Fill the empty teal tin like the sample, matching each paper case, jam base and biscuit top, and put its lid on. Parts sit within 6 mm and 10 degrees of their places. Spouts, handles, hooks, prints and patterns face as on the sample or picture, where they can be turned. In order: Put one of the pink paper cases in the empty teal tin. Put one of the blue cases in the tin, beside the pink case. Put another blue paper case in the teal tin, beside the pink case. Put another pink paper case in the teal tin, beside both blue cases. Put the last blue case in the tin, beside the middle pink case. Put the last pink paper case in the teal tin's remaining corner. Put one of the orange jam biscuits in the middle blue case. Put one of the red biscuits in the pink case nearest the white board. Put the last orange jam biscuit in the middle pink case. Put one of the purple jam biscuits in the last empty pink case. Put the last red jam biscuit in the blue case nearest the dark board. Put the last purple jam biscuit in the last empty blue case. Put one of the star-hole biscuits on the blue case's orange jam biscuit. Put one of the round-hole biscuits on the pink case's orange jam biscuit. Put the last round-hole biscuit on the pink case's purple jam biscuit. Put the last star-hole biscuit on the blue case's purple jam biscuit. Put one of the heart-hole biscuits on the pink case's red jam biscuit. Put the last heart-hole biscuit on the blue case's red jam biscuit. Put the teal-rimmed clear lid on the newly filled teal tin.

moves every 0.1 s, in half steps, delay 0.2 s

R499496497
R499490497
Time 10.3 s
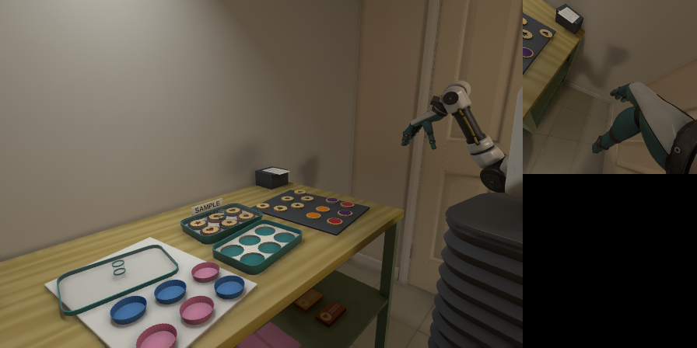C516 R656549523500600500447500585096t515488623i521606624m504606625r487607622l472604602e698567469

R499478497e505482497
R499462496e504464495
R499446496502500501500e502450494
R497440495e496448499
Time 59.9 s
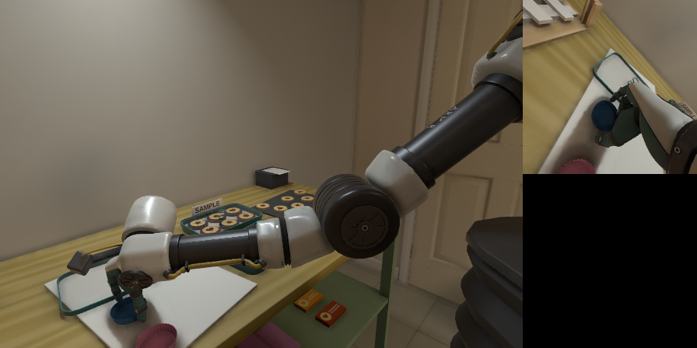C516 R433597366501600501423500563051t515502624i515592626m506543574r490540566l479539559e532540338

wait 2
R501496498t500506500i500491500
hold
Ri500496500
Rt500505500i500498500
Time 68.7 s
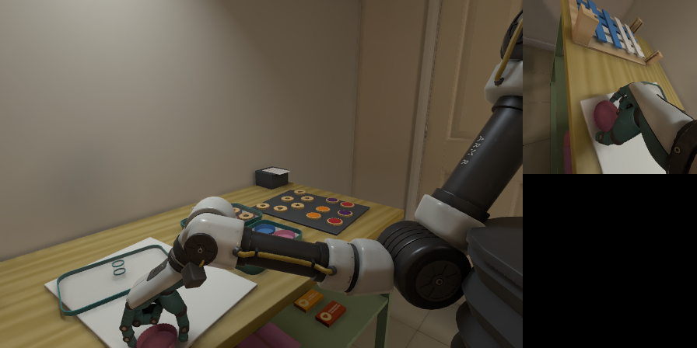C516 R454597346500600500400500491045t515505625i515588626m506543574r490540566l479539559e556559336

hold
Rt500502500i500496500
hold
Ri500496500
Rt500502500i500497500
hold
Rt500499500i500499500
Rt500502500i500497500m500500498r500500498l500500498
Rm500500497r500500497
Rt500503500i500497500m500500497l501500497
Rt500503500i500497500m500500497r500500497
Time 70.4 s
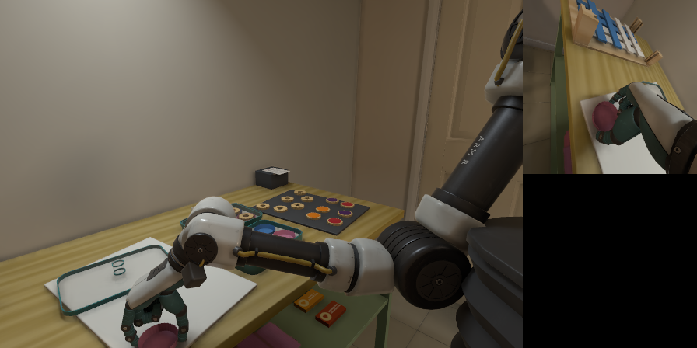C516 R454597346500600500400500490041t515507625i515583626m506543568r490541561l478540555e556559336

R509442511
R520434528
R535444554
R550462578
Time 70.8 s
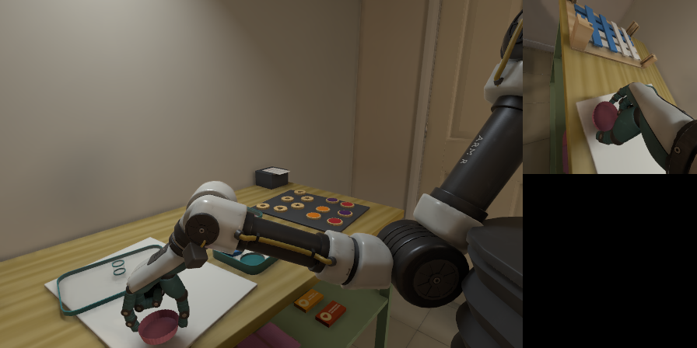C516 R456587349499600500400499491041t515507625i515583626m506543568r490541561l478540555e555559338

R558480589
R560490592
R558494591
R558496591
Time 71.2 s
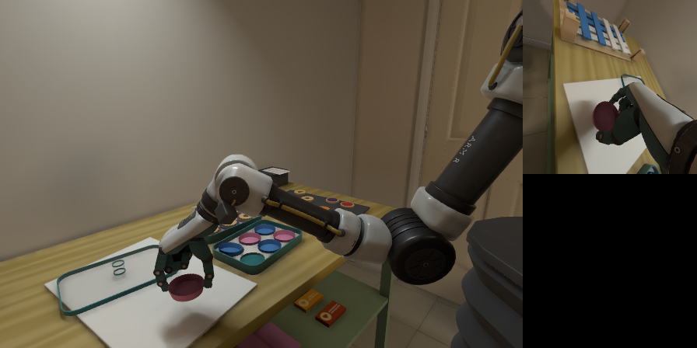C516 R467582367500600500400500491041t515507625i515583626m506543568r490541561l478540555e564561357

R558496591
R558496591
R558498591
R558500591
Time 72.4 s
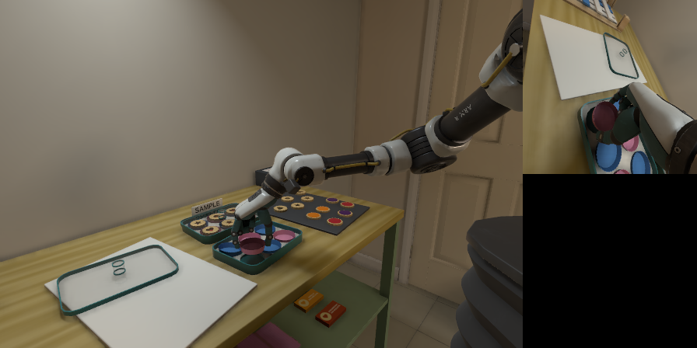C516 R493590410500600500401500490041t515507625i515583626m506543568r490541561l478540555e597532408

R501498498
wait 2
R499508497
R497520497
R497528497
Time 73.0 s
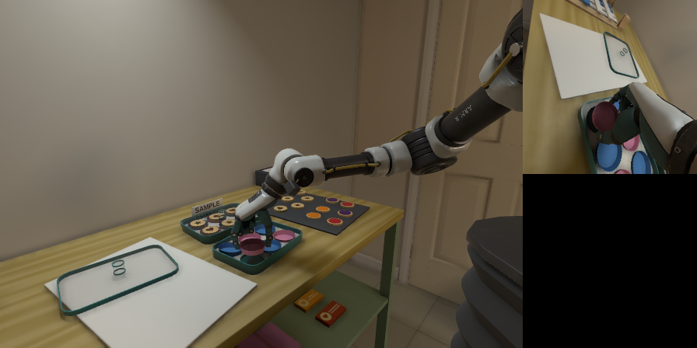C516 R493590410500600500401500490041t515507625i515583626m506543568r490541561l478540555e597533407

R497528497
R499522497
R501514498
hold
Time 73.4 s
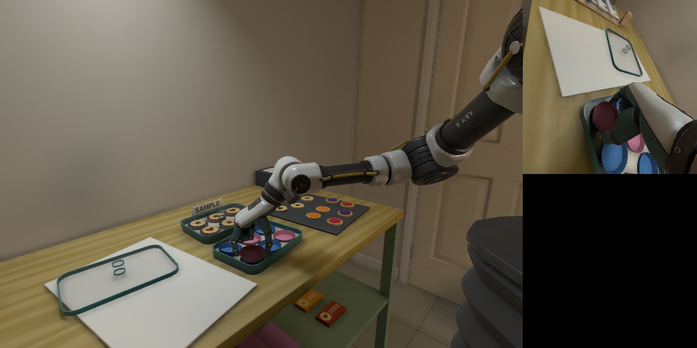C516 R493596410500600500401500490041t515507625i515583626m506543568r490541561l478540555e595539402

R501498498
R501498498t499503500
hold
hold
hold
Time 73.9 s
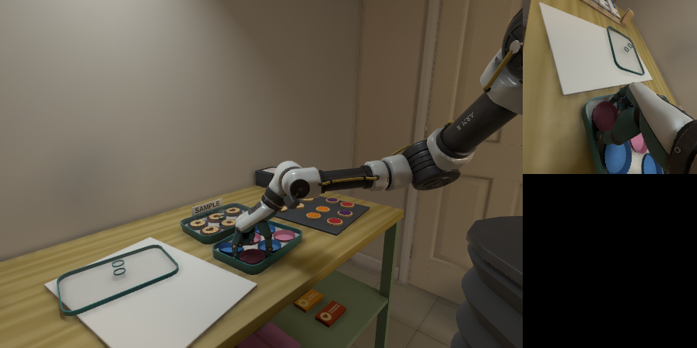C516 R493597410500600500401500490041t515507625i515583626m506543568r490541561l478540555e595540402

hold
R501494498t500501500i500499500
R501484498t500499500i500501500
R499468497t500497500i500503500
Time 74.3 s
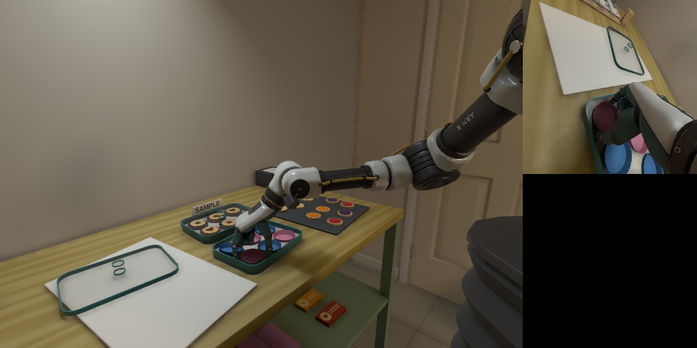C516 R493597410500600500401500490041t515507625i515583626m506543568r490541561l478540555e596539402

R499446497
R501428498
R501418498t500501500i500503500m500500502r500500502l500500501
R501422498t500501500m500500504l501499503
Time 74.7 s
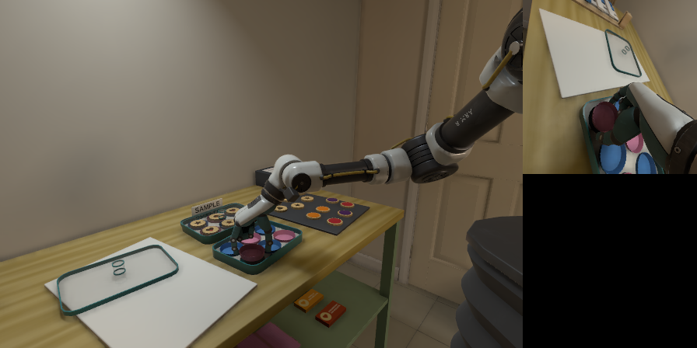C516 R493590410500600500401500490045t514504625i515586626m506543568r490541561l478540555e597531408

R499438496m500500504
R499458496m500500503r500500502l501499503
R499478497m500500502r500500502
hold
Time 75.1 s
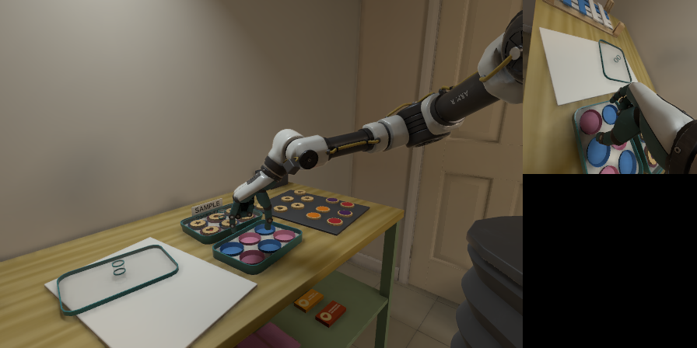C516 R493576410500600500401500490046t515505625i515588626m506543572r490541563l479539558e596512418

Rr500499501
Rr500499501
hold
B499499499
B497496498
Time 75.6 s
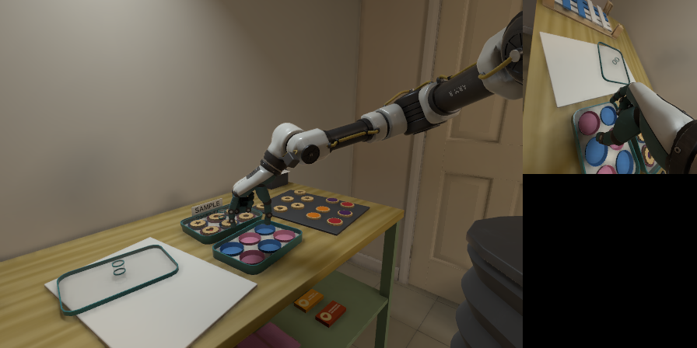C516 R493574410500600500401500490046t515505625i515588626m506543574r490540566l479539559e596511418

Rt500499500 B493491496
B489486493
R506496502 B485482491
B482479489
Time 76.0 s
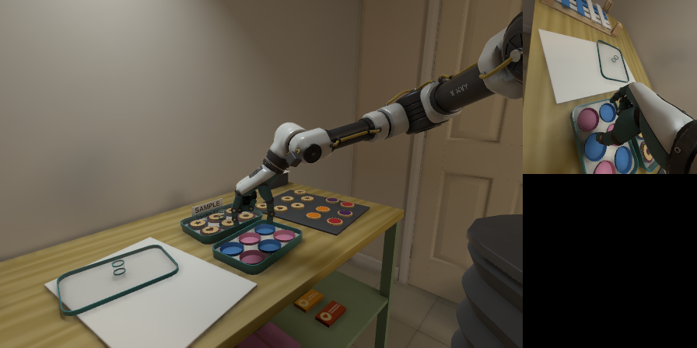C516 R496574414500600500400500491046t514505625i515588626m506543574r490540566l479539559e600511422

B480476488
B478473487
B476471485
B475470485
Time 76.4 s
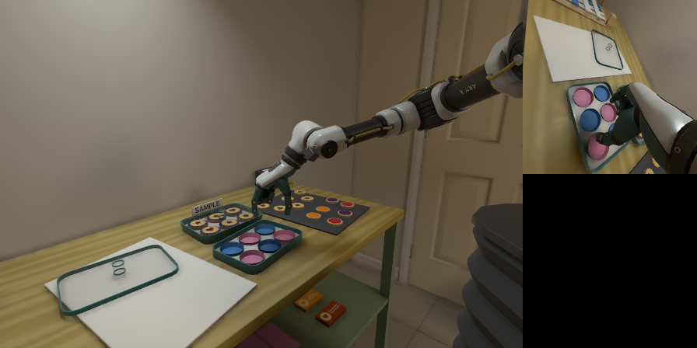C516 R510574428500600500400500495046t514504625i515588626m506543574r490540566l479539559e614510432

B474469484
B474469484
B475470485
B476471486
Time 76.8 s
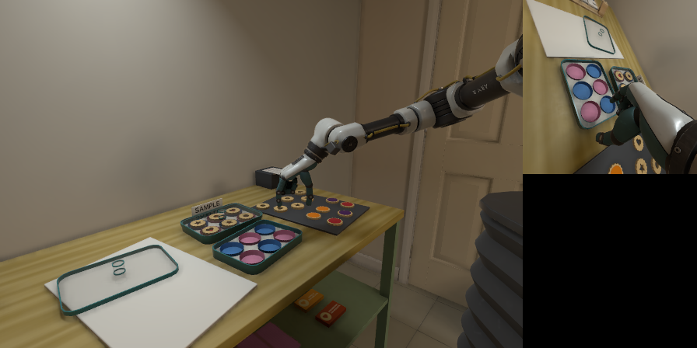C516 R528574445500600500400500500046t514504625i515588626m506543574r490540566l479539559e632510444

B478474487
B481477488
B484480490
B487484492
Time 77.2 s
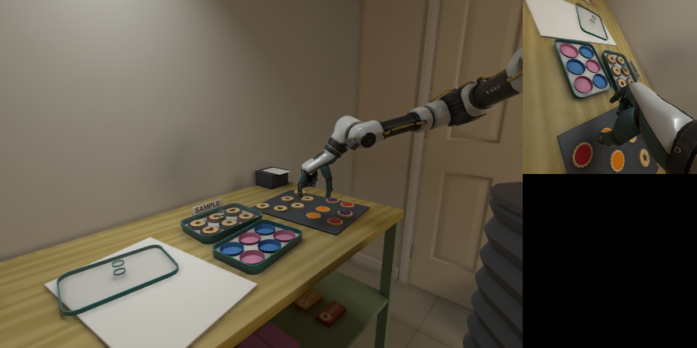C516 R545574459500600500400500504046t514504625i515588626m506543574r490540566l479539559e648510454

B490488494
B494492496
hold
hold
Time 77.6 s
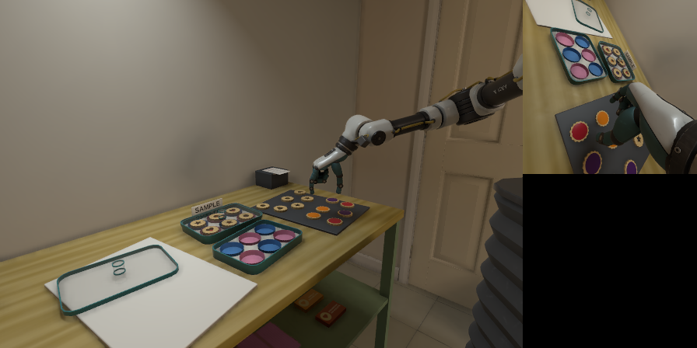C516 R553574466500600500400500505046t514504625i515588626m506543574r490540566l479539559e655510458

hold
R488510511t500503500i500496500
R479524525
R464548532500498500500
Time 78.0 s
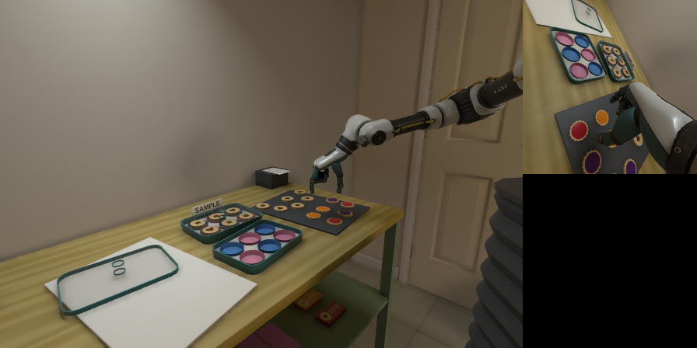C516 R551575467500600500400500506046t514505625i515588626m506543574r490540566l479539559e655514457

R457564534502496501500t500503500
R463570521t500501500i500498500
R480560510t500503500i500496500m500500498r500501498l500501498
R492536504t501500500i500499500m500500501r500500501l500501500
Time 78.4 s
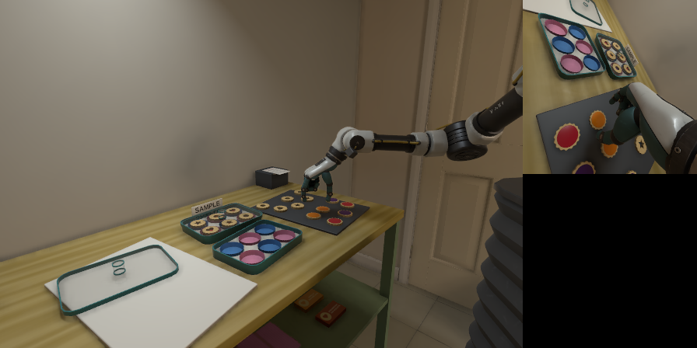C516 R544587473500600500400500504041t515508625i515584626m506543574r490540566l479539559e643538445

R499514502t500504500i500497500m500500499r500500499l500500499
R503500499500500500500t500501500i500502500m500500501r500500501l500499501
hold
Rt500499500r500500501
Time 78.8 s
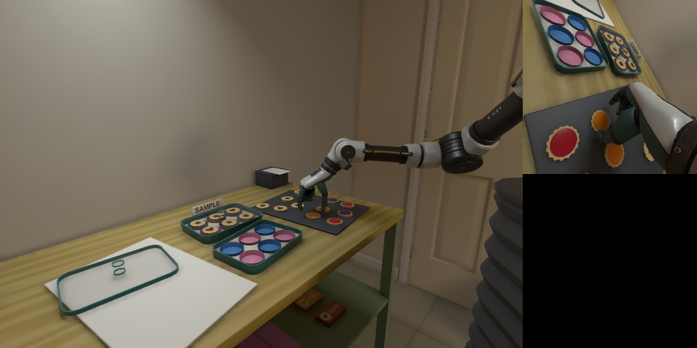C516 R543593474500600500400500504037t515511625i515581626m506543573r490540565l479539559e640541442

hold
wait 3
R502498501
hold
hold
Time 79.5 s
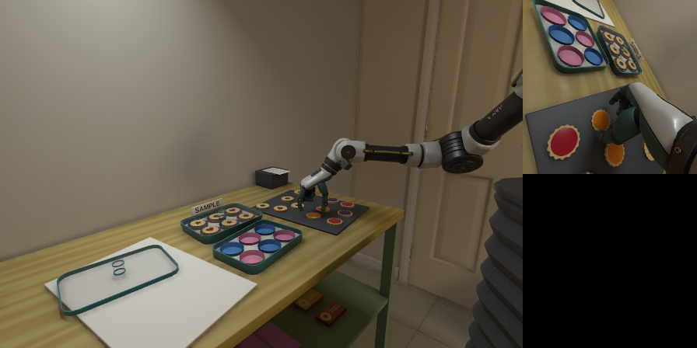C516 R543593474500600500400500504039t515510625i515584626m506543574r490540566l478539559e640541442

hold
R503504497
R507514498
R507522498
R505522497
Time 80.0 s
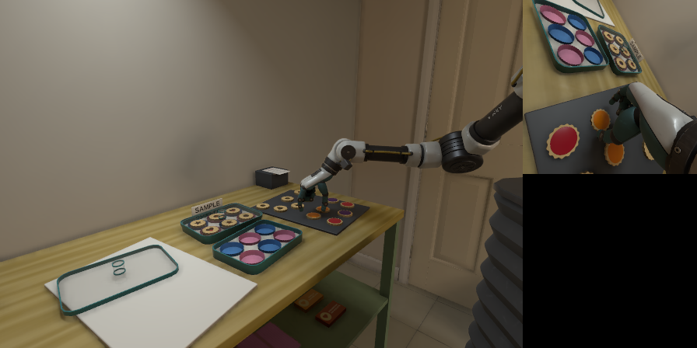C516 R544594474500600500400500504039t515510625i515584626m506543574r490540566l478539559e641542441

R503518499
R501512498
hold
hold
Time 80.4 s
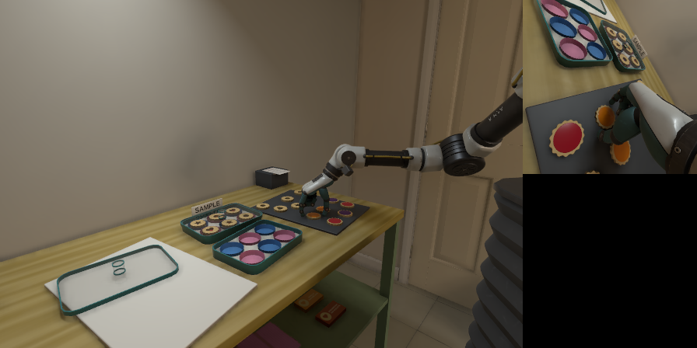C516 R544598474500600500400500504039t515509625i515583626m506543574r490540566l478539559e640543440

R501502498t500505500i500494500
R501500498t500501500i500499500
Rt501505500i501495500m500500499r500500499l501501499
Rt501506499i501494499m500500497r500500497l501500497
Rl501500497
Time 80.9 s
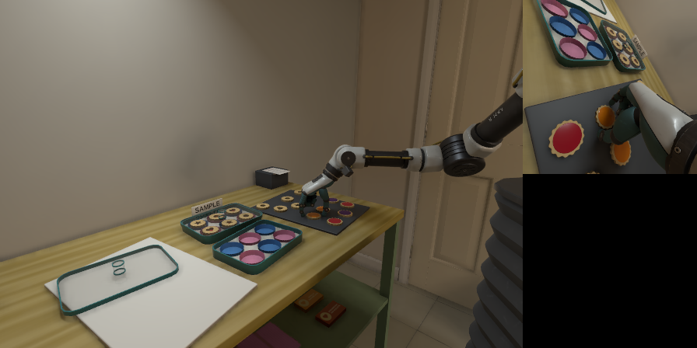C516 R544598474500600500400500504037t515511625i515582626m506543574r490540566l478539559e640543440

Rt500506500i500494500m500500497r500500497l500500497
Rt500506500i500495500m500500497r500500497
Ri500494500m500500497r500500497l500501498
Rt500506499i500494499m500500497r500501498
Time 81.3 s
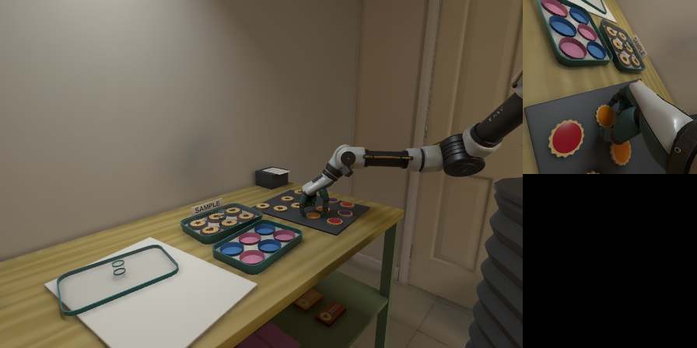C516 R544598474500600500400500504030t515515624i515577625m506543570r490540562l479539556e640543440

Rr500501498l500501498
hold
Rt500506500i501494500m500501499r499501499
hold
R501490498
R501474496
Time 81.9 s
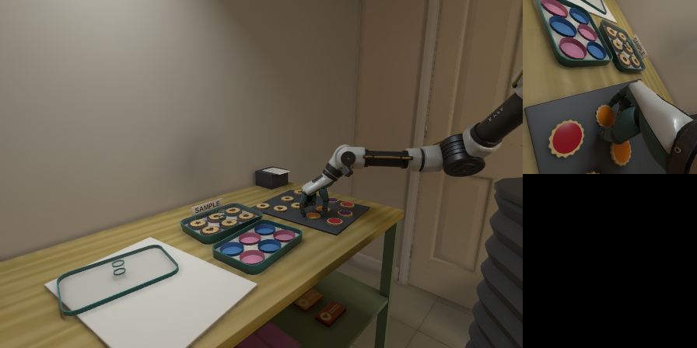C516 R544598474500600500400500504029t515516624i515576625m506544566r490541559l478540553e640543440

R496450492
R487430481496500499500
R470426463489502501500
R452440442483504501500
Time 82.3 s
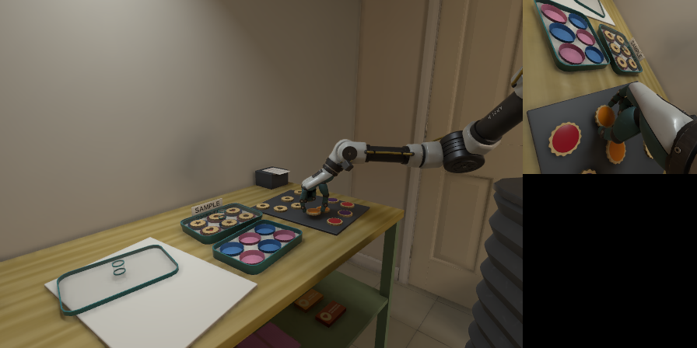C516 R543590473500600499400500504029t515516625i515576626m506544566r490541559l478540553e641540443

R439462424478506501500
R433480418476506502500
R431492416476506502500
R431498416476506502500
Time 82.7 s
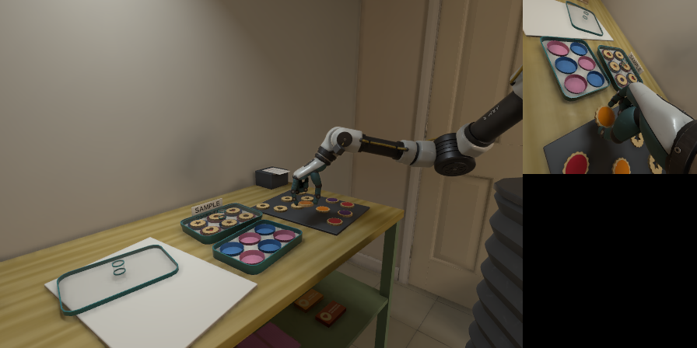C516 R532581459499599485400500507029t515516625i515576626m506544566r490541559l478540553e631545437

R432498414476506502500
R434498414476506502500
R433502416478508503500
R437508419478508503500
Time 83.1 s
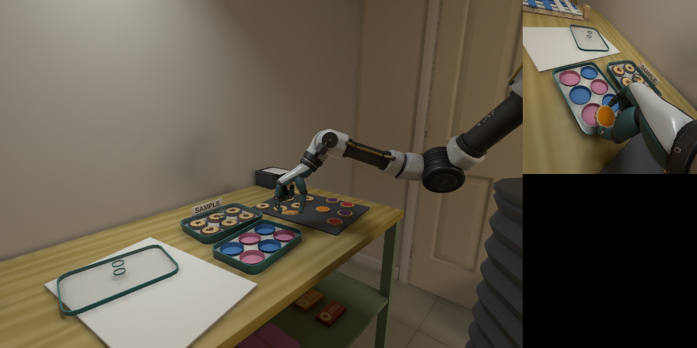C516 R517581441496595468401500512029t515516625i515576626m506544566r490541559l478540553e616551425

R446518429480506504500
R464528452486504504500
R480526472493502502500
R494516487
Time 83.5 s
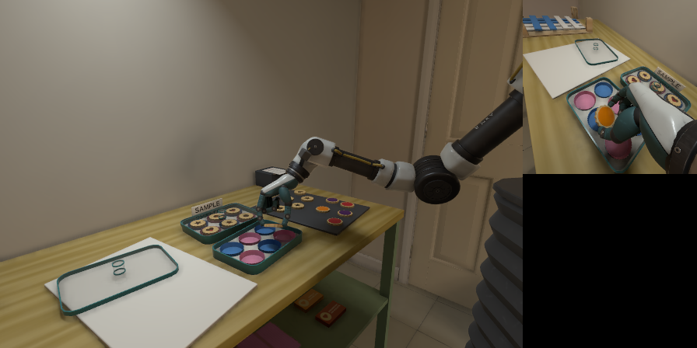C516 R506585426493589455401500516029t515516625i515576626m506544566r490541559l478540553e607553414

R499504496499500502500
hold
hold
hold
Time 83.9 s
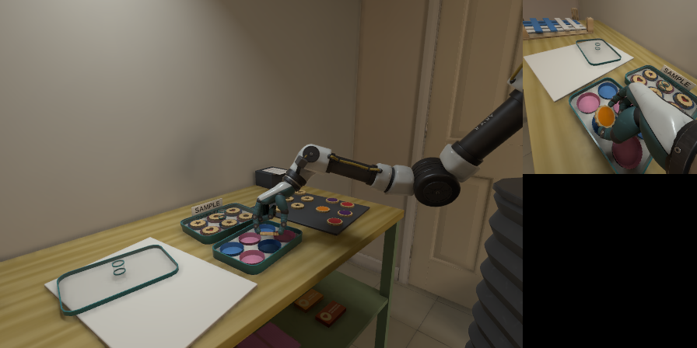C516 R505588425492588454401500516029t515516625i515576626m506544566r490541559l478540553e606553413

R502508501
R503518505500498500500
R503526505
R501524504500498500500
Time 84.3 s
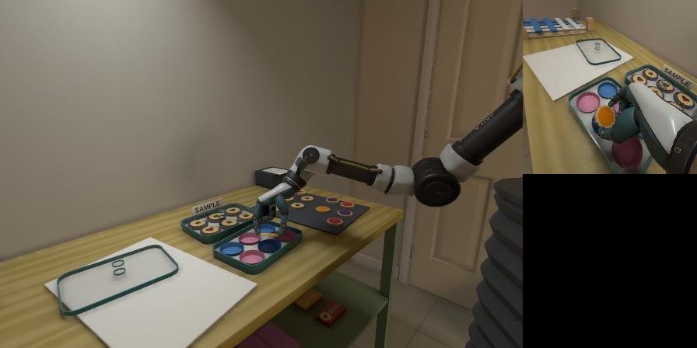C516 R505590425493588454401500515029t515516625i515576626m506544566r490541559l478540553e606553413

R502520501
R501512498
hold
hold
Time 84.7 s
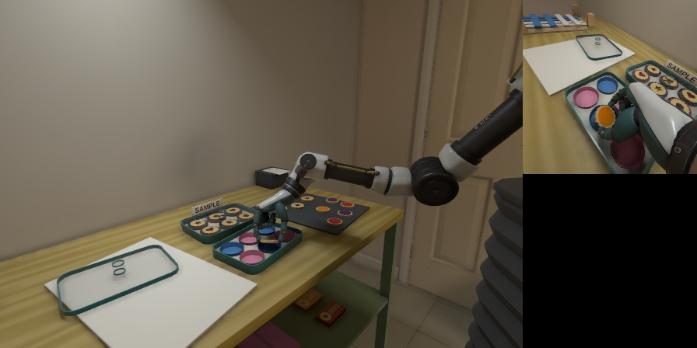C516 R505595426493588453401500514029t515516625i515576626m506544566r490541559l478540553e605553413

hold
Rt501506499i500494499
Rt501503500i500497500
Rt499500500i501500500
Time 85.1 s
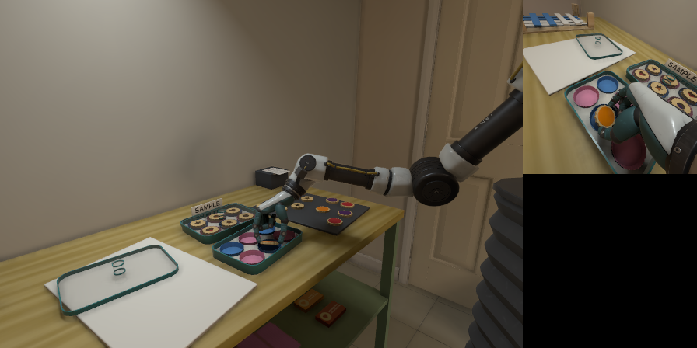C516 R505595426493588453401500515029t515516625i515576626m506544566r490541559l478540553e605553413

Rt500498500i501502500
Rt500496500i500504500
Rt500493500i499508500m500500502r500500502l500500502
Rt500495500i499506500m500499505r500498503l500500503
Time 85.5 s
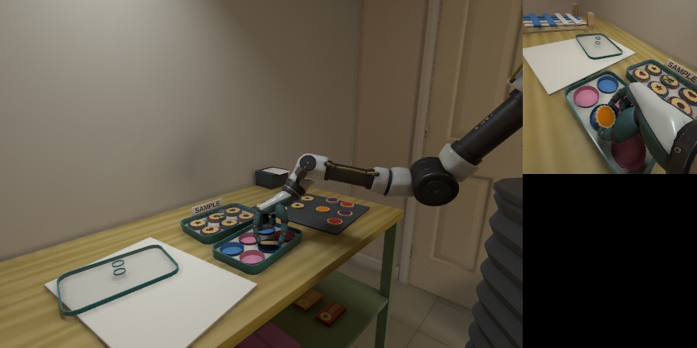C516 R505595426493588453401500515032t515514625i516578626m506544566r490541559l478540553e605553413

Rm500500506r501498503l500500503
Rm500500505r500499503
R503486497m500500503r500500502l500500502
R503470497m500500502r500500502
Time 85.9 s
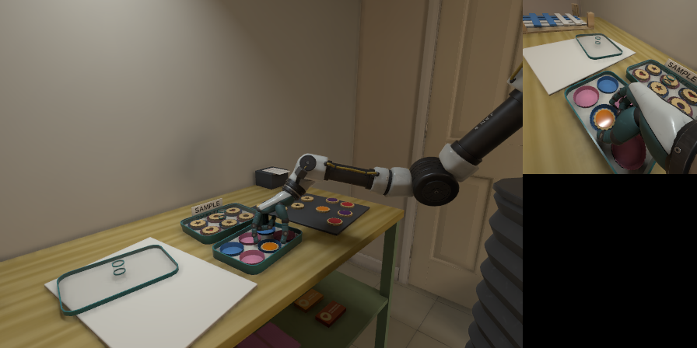C516 R505595426493588453401500515040t515509625i515584626m506544572r490540562l478540556e605553413

R511454504504500499500t500501500r500500502
R527446513507502498500l501500501
R550448527511508498500r500501502l501499502
R574462542518512498500
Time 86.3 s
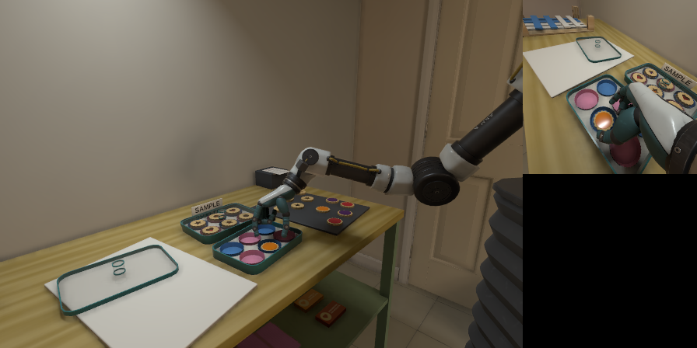C516 R507588427493589456401500515040t515509625i515584626m506544574r490540565l478540558e608553415

R590476554523512495500
R595488557523512493500
R593494555523514493500
R593496555523514493500
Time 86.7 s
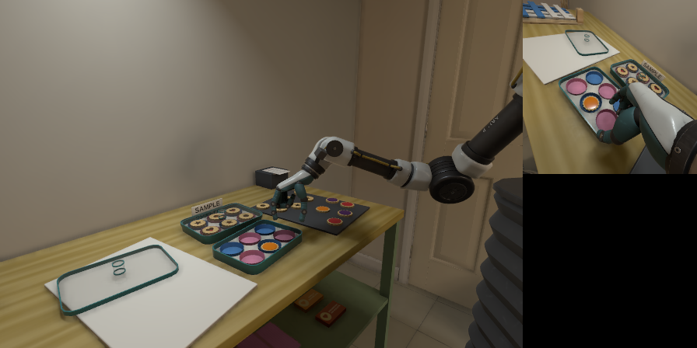C516 R524583439493595470403500524040t515509625i515584626m506544574r490540566l479539560e626554424

R593498555523514493500
R593498555523514493500
R590506554522514491500
R586516552520512490500
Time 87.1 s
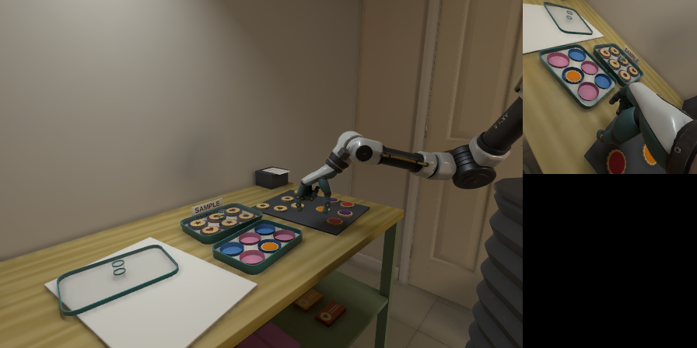C516 R543583451495599487406499534040t515509625i515584626m506544574r490540566l479539560e648546436

R571530541518510491500
R546540526512506496500
R521536511505504497500
R507522504
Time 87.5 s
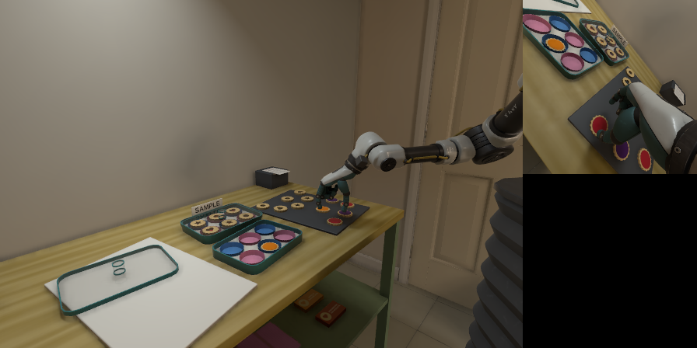C516 R558589461499600499409500541040t515509625i515584626m506544574r490540566l479539560e661536443

R498508499
hold
hold
R501498498
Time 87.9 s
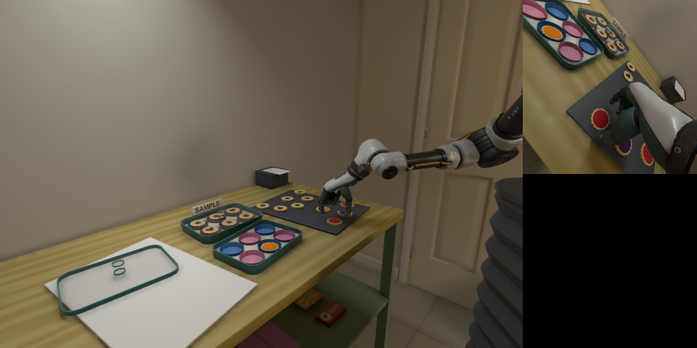C516 R559592461500600500409500541040t515509625i515584626m506544574r490540566l479539560e661538441

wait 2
R499506497
R499516496
R499522496
R499522497
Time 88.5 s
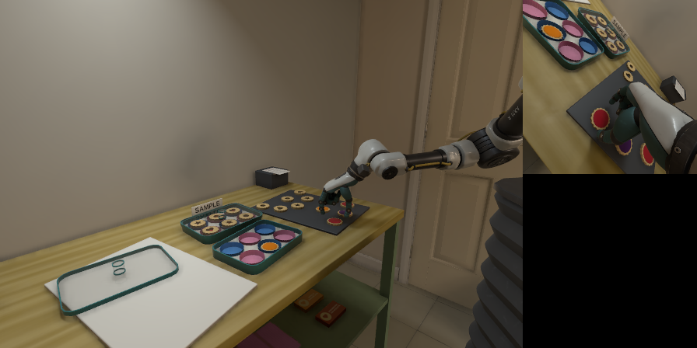C516 R559593461500600500409500541040t515509625i515584626m506544574r490540566l479539560e661540440

R499518497
R499512497
R499504497
hold
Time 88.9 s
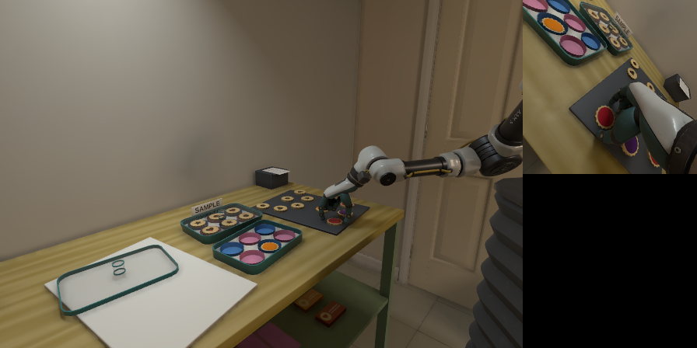C516 R559598461500600500409500541040t515509625i515584626m506544574r490540566l479539560e660544436

hold
Rt500511500i500489500
hold
Rt500501500i500497500
Rt501504499i501496499m500500499r500500499l500500499
